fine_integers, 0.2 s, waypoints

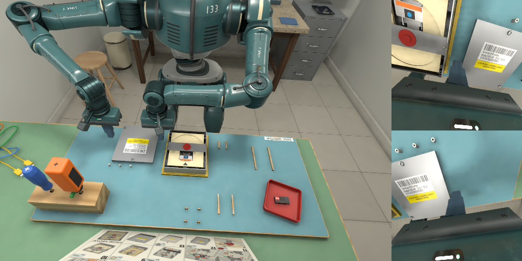R 365 -290 63, 1 0 -100, 0 -100 0, 0. L 366 -100 63, 0 -1 -100, 0 -100 1, 0. Base. Camera 827 26 662, -64 1 -77, -4 100 4
36541,-29026,6348,-31400,19,-170,0,36607,-9966,6258,31344,60,30,0,0,0,0

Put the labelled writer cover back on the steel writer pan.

36642,-28526,4749,-31400,19,-167,17,36807,-10066,4658,31343,-77,30,0,-19,-3,-1
